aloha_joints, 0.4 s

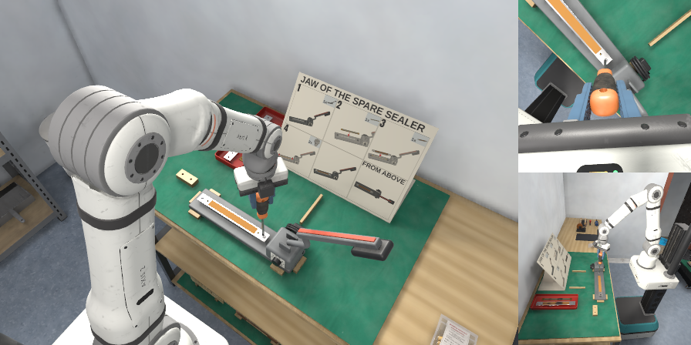R joints -1 11 126 2 42 129, 456 12 219, 1 2 -100, 78 -63 -1, 31. Torso joints 532. Base. Camera 31 -288 978, 51 36 -78, 55 -84 -3
[-0.018, 0.198, 2.196, 0.030, 0.739, 2.249, 0.28, 0.532, 0.000, 0.000, 0.000]

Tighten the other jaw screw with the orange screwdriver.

[-0.026, 0.162, 2.167, 0.006, 0.814, 1.882, 0.20, 0.532, 0.000, 0.000, 0.000]
